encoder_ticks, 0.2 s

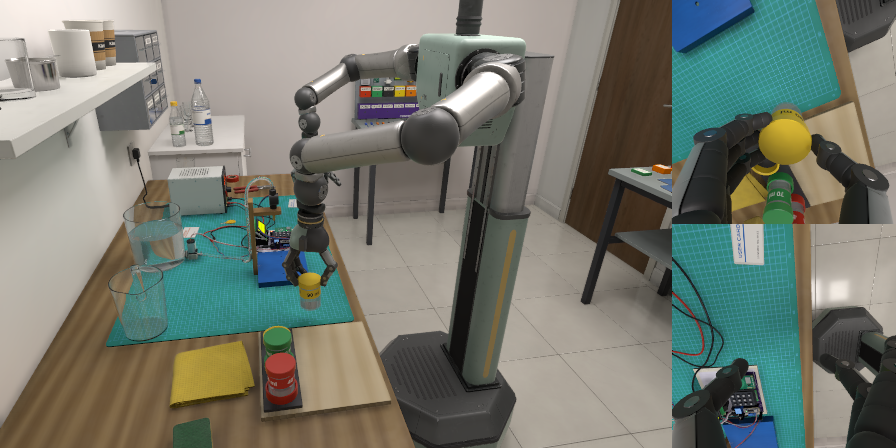R joints 77 63 -97 110 -75 -12 -43, 441 -334 138, 0 0 -100, -100 1 0, 80, tips 0 -50 145, 23 102 129, 0 48 146, -23 102 130. L joints 78 49 -98 97 -72 -10 109, 515 278 126, 3 -1 -100, -88 47 -3, 51, tips 0 36 144, 23 -22 145, 0 -32 147, -23 -26 146. Torso joints 812. Base. Camera 613 1211 710, -15 -89 -42, -99 17 1
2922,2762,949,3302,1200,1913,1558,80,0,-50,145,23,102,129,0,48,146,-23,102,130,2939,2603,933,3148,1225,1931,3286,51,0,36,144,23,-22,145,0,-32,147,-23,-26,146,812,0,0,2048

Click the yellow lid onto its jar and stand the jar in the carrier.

2922,2762,949,3302,1200,1913,1558,80,0,-50,145,23,102,129,0,48,146,-23,102,130,2958,2597,924,3039,1236,1970,3235,36,0,-4,129,23,-5,139,0,-4,139,-23,-5,140,811,0,0,2048
